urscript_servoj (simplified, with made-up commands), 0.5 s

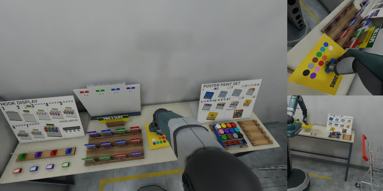R joints -90 39 102 27 -84, 93 525 118, 60 11 -79, -79 21 -57, 0, tips 45 52 117, 20 46 120, 5 40 64. Torso joints 729. Base. Head 83 52. Camera -51 248 825, 8 62 -78, 99 -12 0
servoj([-1.5684, 0.6756, 1.7868, 0.4631, -1.4715])
rq_move(255)
set_thumb([0.045, 0.052, 0.117])
set_index([0.020, 0.046, 0.120])
set_middle([0.005, 0.040, 0.064])
set_torso([0.729])
set_base([0.000, 0.000, 0.0000])
set_head([1.4484, 0.8991])

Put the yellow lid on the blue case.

servoj([-1.5660, 0.6775, 1.7846, 0.4644, -1.4748])
set_thumb([0.038, 0.052, 0.118])
set_index([0.020, 0.044, 0.119])
set_middle([0.005, 0.040, 0.063])
set_base([0.012, 0.000, 0.0001])
